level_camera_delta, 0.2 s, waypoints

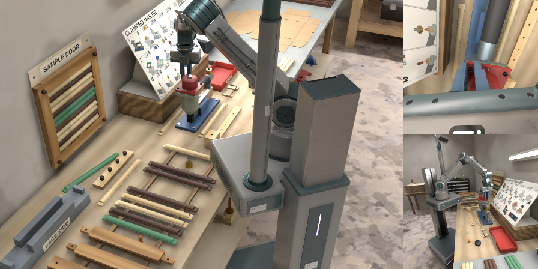R -66 988 1717, 0 100 0, 99 0 -16, 12. Base. Camera 1179, 0 59 81, 100 1 0

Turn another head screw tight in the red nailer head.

R498500501500442500510 B500500500
